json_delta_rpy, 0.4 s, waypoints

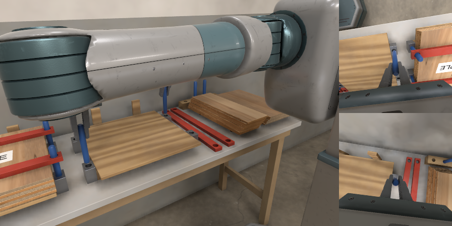R 641 169 172, 32 0 -95, 1 -100 0, 19. L 419 598 171, 31 0 -95, -1 100 0, 19. Base. Camera -303 685 524, 80 -46 -39, -51 -86 -2

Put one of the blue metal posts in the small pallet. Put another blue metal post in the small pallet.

{"right": {"position": {"x": 0.0, "y": -2.0, "z": -0.2}, "grip": 0.00}, "left": {"position": {"x": 0.9, "y": -2.4, "z": 0.7}, "grip": 0.00}, "base": {"forward": 0.0, "left": -0.1, "turn_left": 0.0}}
